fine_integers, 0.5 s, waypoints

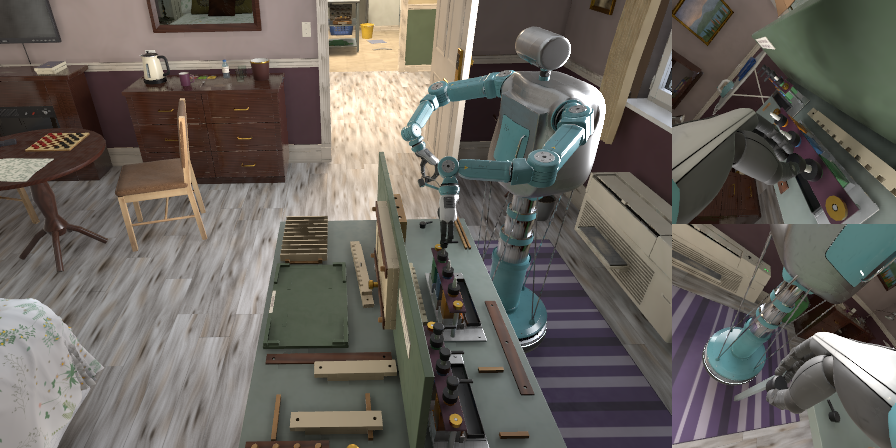R 369 -210 97, 3 -4 -100, -71 70 -5, 22, tips 15 27 124, 21 63 125, 4 64 126. L 567 417 208, -2 0 -100, -23 -97 1, 13, tips 15 -33 125, 21 -61 125, 4 -61 125. Base. Camera 1141 1562 1050, -16 -83 -54, -98 20 -2
36922,-20963,9704,-12039,28812,-735,2155,1547,2698,12446,2134,6312,12484,425,6394,12574,56720,41672,20785,31176,-3636,-377,1340,1508,-3279,12461,2105,-6144,12526,420,-6094,12532,0,0,0

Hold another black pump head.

36918,-20957,9704,-12031,28781,-763,693,1546,3338,12324,2124,6148,12511,438,6051,12466,56701,41688,20285,31270,-3652,50,0,1660,-4648,12042,2054,-5256,12286,423,-5484,12429,-4,55,-9
